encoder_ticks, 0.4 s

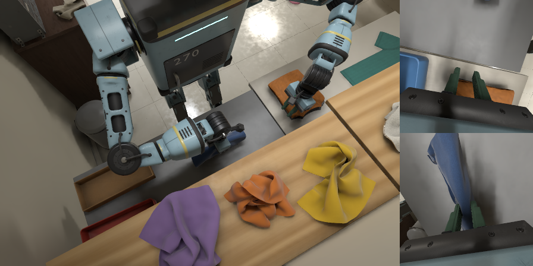R joints 76 26 -94 113 61 -86 0, 332 -67 94, 1 -1 -100, 100 -1 1, 21. L joints 70 67 -85 120 76 -63 -38, 343 263 107, -1 -26 -97, -100 1 1, 28. Torso joints 499. Base. Camera 610 -234 1045, -35 13 -93, 47 88 -6
2910,2342,978,3335,2746,1072,2044,21,2839,2805,1086,3410,2915,1326,1613,28,499,0,0,2048

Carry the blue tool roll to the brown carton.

2920,2442,986,3445,2755,1057,2048,16,2839,2805,1086,3411,2914,1325,1614,28,499,0,0,2048
